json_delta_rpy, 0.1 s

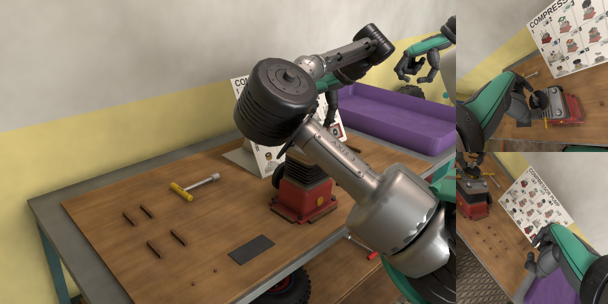R 418 -342 286, 0 1 -100, 93 38 1, 6, tips 17 32 106, 18 62 108, 6 44 74, -10 40 66, -21 39 59. L 475 -5 241, 1 1 -100, -95 -31 -1, 28, tips 15 -17 125, 15 -76 125, 7 -44 72, -10 -41 61, -21 -39 56. Base. Camera -26 659 578, 69 -56 -46, -63 -78 1

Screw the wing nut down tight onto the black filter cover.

{"left": {"grip": 0.30}}
